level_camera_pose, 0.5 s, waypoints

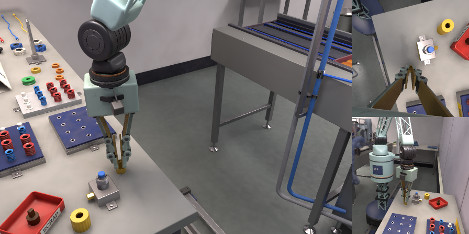R -149 555 658, 0 100 0, -98 0 -20, 8. Camera 601, 0 54 84, 100 -1 0
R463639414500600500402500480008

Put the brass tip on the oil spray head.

R463629414500600500400500493000
